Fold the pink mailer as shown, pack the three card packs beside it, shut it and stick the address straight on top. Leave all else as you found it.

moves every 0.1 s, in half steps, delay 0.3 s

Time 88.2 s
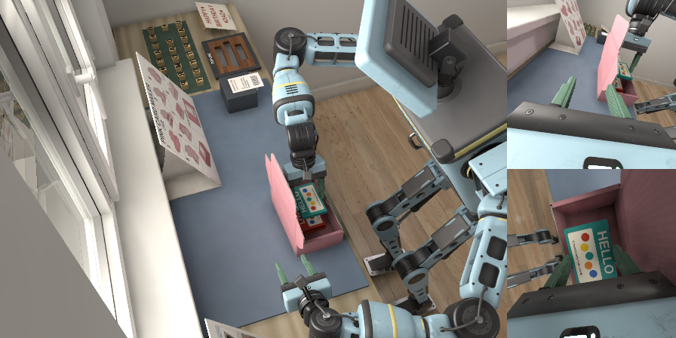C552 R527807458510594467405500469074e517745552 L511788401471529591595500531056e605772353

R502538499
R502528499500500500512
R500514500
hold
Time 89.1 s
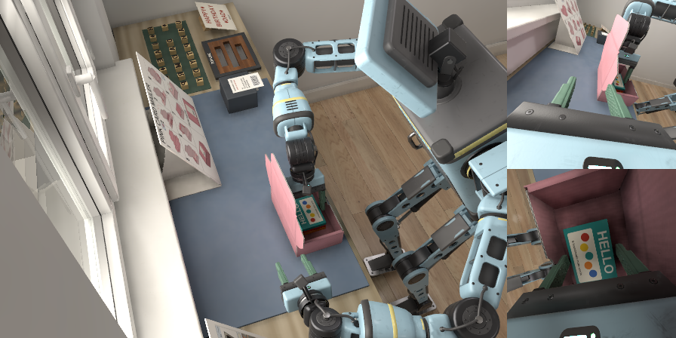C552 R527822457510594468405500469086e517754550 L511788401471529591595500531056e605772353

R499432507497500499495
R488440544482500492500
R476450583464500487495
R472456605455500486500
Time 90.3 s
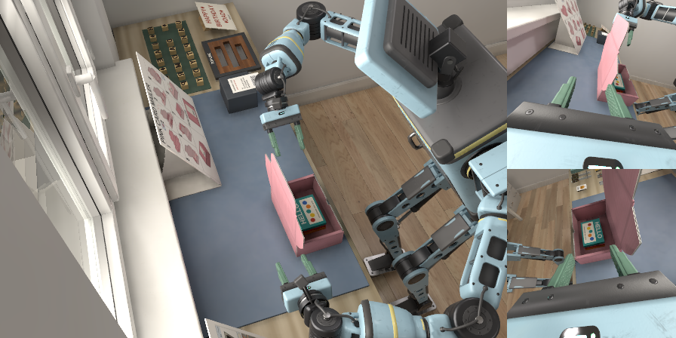C552 R513790493525557422405500470066e539758602 L511788401471529591595500531056e605772353

R477500501490500498495
hold
R501500497500500500495
hold
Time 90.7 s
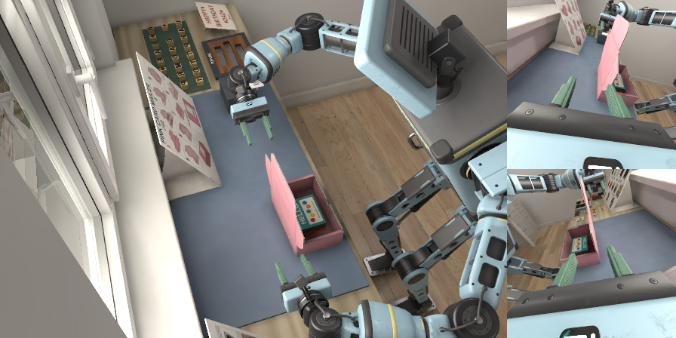C552 R493788501529530409405500470056e537766599 L511789401471529591595500531056e605772353

R501498493503500501492 L499502503
R513480464513500505500 L497506514
R526462433522498511500 L495510526
R530454416525498513500e466450464 L494512533
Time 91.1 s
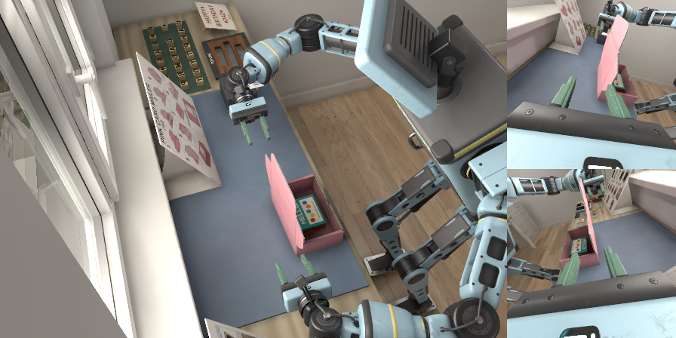C552 R493788500529529409405500470046e537767598 L511788401471529591595500531056e605772353

R531464412524500512500 L492512534500498500500
R530490410516500508500 L492508534
R530518410508500503500 L492508534
R527534418 L490508532
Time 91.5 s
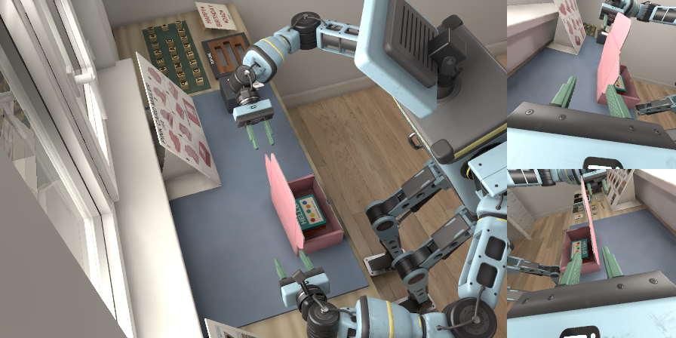C552 R497781488527542414405498469038e532760594 L510790406471529591595500531056e604773353

R522534433 L491506532
R513522462 L495504519
R504506490
R500500500 L501500502
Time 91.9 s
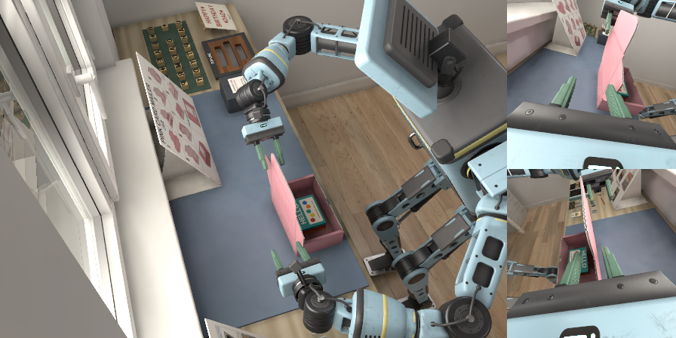C552 R503783469526550417405497469038e526758582 L508792413470529591595500531056e602775355

R500500500500500500462
hold
hold
hold
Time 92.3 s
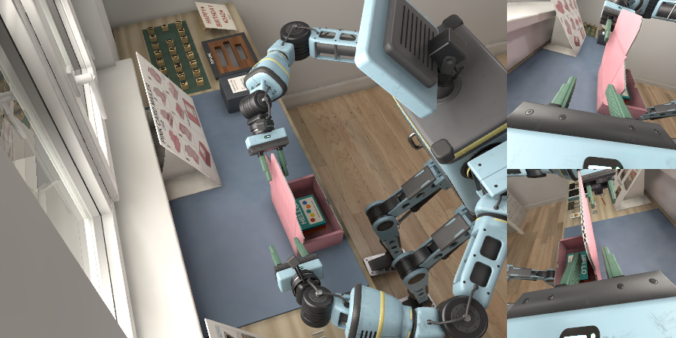C552 R505786464526550417405497469038e524759579 L508792416470529591595500531056e601775356

hold
hold
hold
hold
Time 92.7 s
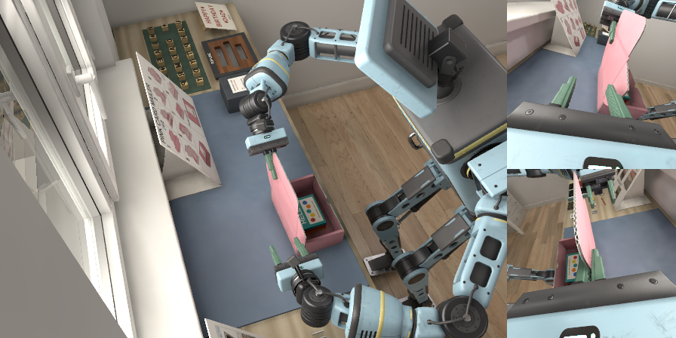C552 R505786464526550417405497469003e524759579 L508793416470529591595500531056e601776356

hold
hold
R501500502
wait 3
R497500499501500497500 L523500508
R495500498502500495500 L545500516
L547500515
L535498518
L529498523
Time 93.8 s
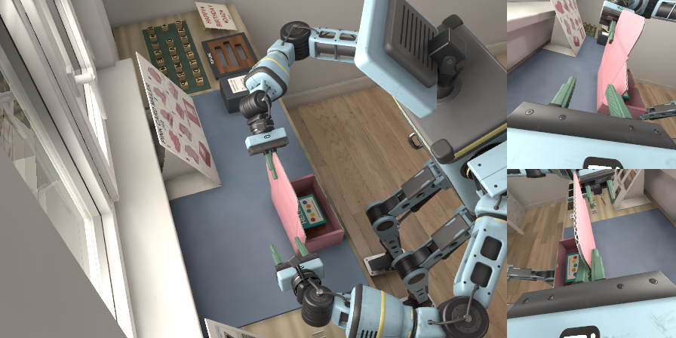C552 R505786464526550417405498469003e524759579 L510793417470529591595500531056e603776355

R494500500500506500500 L525498529
L520500533
L513500538
L504500542
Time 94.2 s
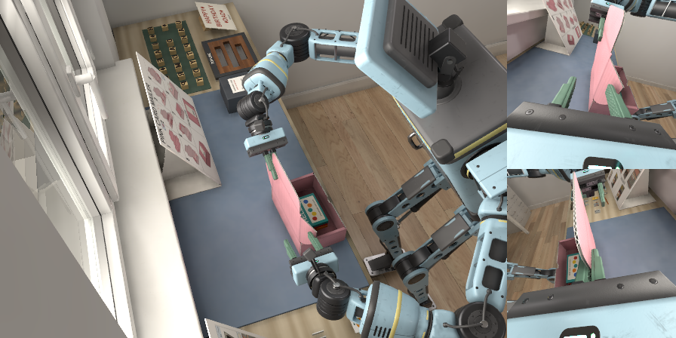C552 R505786464529550418406500466003e524760578 L518793421469529591595500532055e610775352

L499500544500502500486
L496500543
L494500537500502500481e480500508
L488500533e476498510
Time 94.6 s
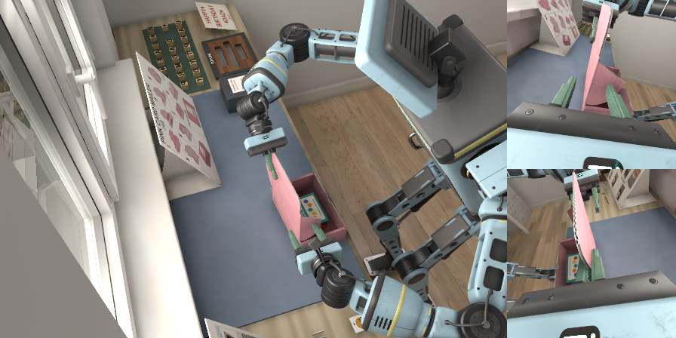C552 R505786464529550419406500466003e524760578 L520792428469529591595500532055e610776352

L481500527500500500485e474498511
L478500520
L481500521500500500495
L481500517500500500500
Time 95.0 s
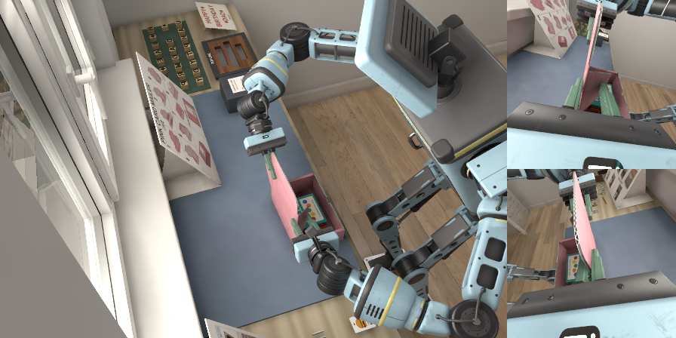C552 R505786464528550418405500468003e524760578 L519792435471529591595500531031e606776353

L484500513
hold
L497500503
hold
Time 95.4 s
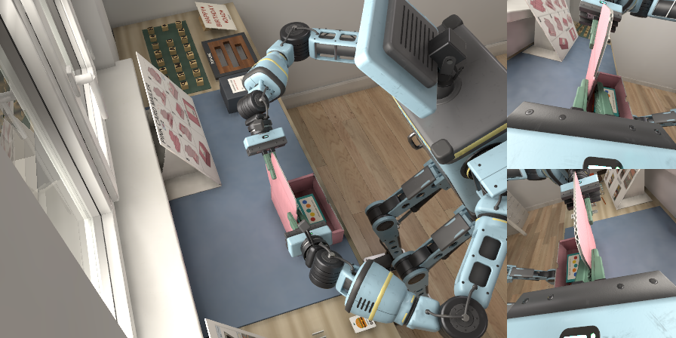C552 R504786464527550418405500469003e524760578 L515792439470529591595500531014e601776356

L500500500500500500486
hold
hold
hold
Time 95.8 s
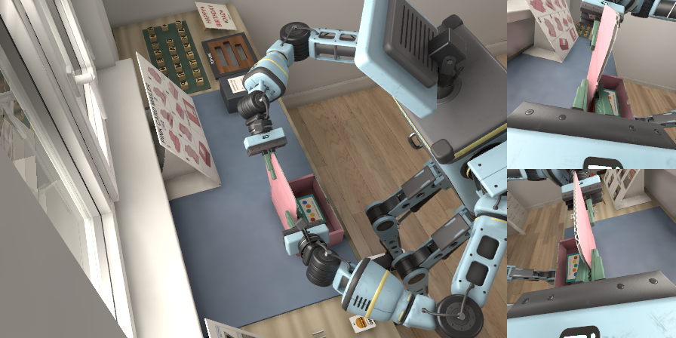C552 R504786464527550418405500469003e524760578 L514792440470529591595500531014e600776357

hold
hold
R502500499500500500521
hold
hold
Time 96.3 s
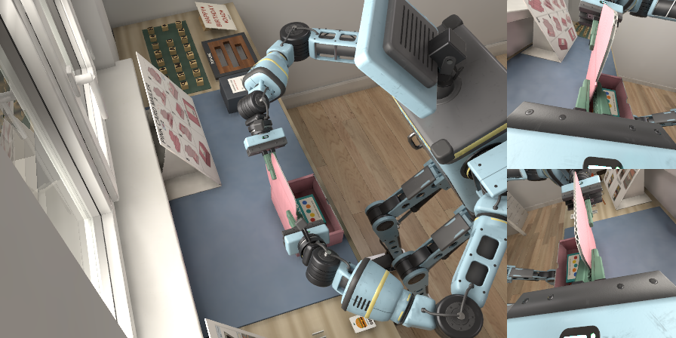C552 R504786464527550418405500469003e524760578 L514792440471529591595500530008e600777357

hold
R491500521495500498500
R480500556487500495500e522516543
R472502583482500494500
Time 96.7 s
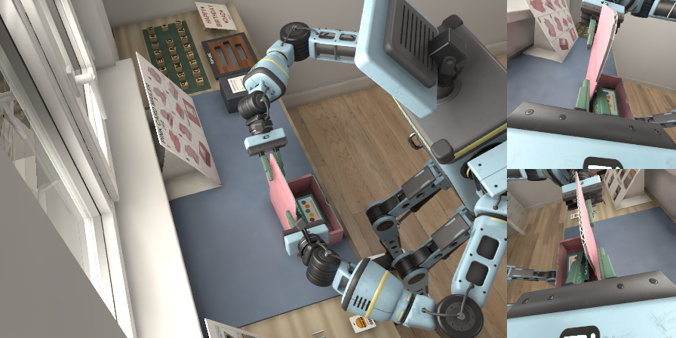C552 R505786464527550418405500469024e524760578 L514792440471529591595500531008e600777357

R469502588482500494500
R471502588482500492500
R471500588480500493500
R457508563485500495512
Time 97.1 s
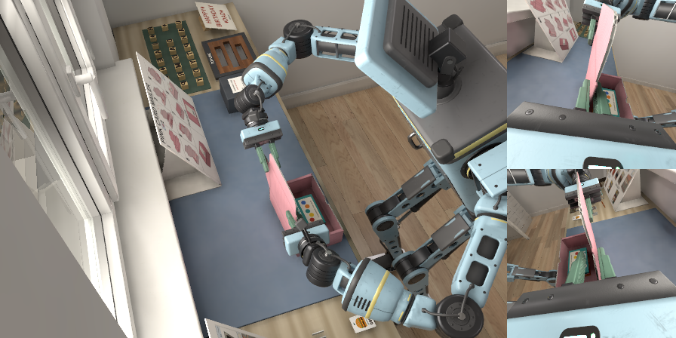C552 R501786474528543414405500469024e528763586 L514792440470529591595500531008e600776357

R435522520
R437526478499498498519
R462522455
R490514450500500500510e480502463
